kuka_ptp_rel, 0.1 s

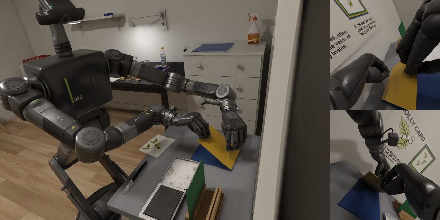R joints 62 -8 -90 77 -25 -76 85, 557 183 93, 72 4 -69, 67 19 71, 0, tips 16 39 124, 22 52 126, 4 51 124, -13 48 121, -27 48 109. L joints 60 33 -47 57 100 -54 -50, 649 190 58, 12 -33 -93, -61 72 -34, 0, tips 14 -45 124, 22 -53 126, 4 -52 125, -13 -51 122, -28 -53 109. Torso joints 268. Base. Camera 878 -423 562, -58 68 -45, 79 60 -12

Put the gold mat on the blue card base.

R: PTP_REL {A1 -1.18, A2 -0.01, A3 -0.71, A4 -0.30, A5 -1.20, A6 -0.13, A7 0.85}
L: PTP_REL {A1 0.04, A2 -0.01, A3 0.01, A4 -0.06, A5 0.01, A6 -0.04, A7 -0.02}
